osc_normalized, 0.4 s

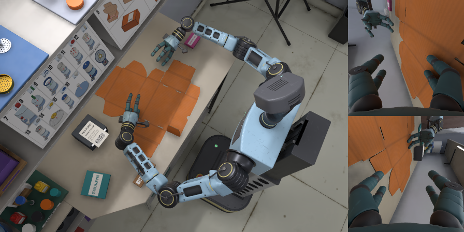R 612 -161 86, 22 91 -34, 8 33 94, 89, tips 19 -53 131, 19 53 131, -19 53 131, -19 -53 131. L 598 94 59, 32 -87 -38, -13 35 -93, 86, tips 19 49 131, 19 -53 131, -19 -53 131, -19 49 131. Base. Camera 225 529 1491, 12 -31 -94, -88 -48 5

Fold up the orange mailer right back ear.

[0.002, 0.006, -0.106, 0.115, -0.026, 0.000, -0.61, 0.000, 0.000, 0.000, 0.000, 0.000, 0.000, 0.000, 0.000, 0.000, 0.000, 0.000, 0.000, 0.000, 0.000, 0.000, 0.000, 0.000, 0.000, -0.66, 0.000, 0.020, -0.005, 0.000, 0.000, 0.000, 0.000, 0.000, 0.000, 0.000, 0.025, -0.004, 0.000, 0.000, 0.000]
